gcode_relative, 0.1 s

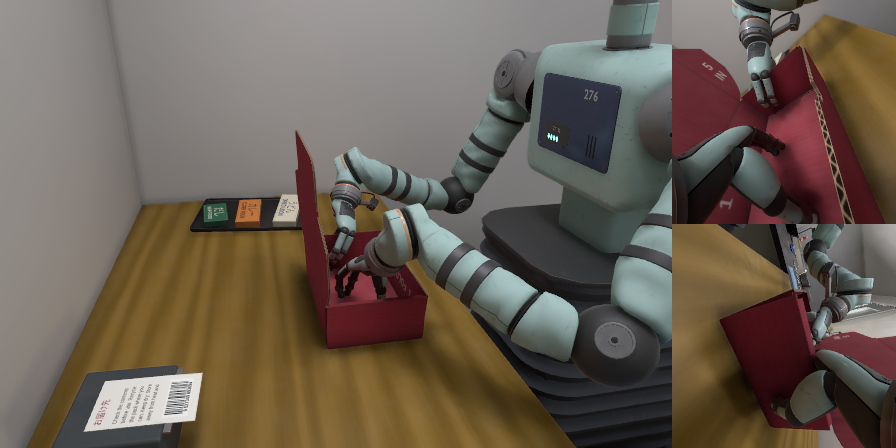R 465 -138 30, 46 13 -88, 0 99 14, 4, tips 11 31 102, 18 47 104, 4 48 103. L 436 7 14, 2 -2 -100, -50 87 -2, 78, tips 13 5 103, 18 -85 105, 3 -86 105. Base. Camera 620 701 481, -18 -90 -40, -98 19 0

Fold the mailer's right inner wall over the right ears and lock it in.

T1 G91 G1 X0.3 Y-1.3 Z-1.7 A-0.4 B0.2 C-1.3 S0.0
T1 M100 (thumb) 0.3 -0.9 0.9
T1 M100 (index) -0.2 1.2 1.1
T1 M100 (middle) -0.1 0.3 1.2
T2 G91 G1 X0.0 Y0.0 Z0.0 A0.0 B0.0 C0.0 S63.3
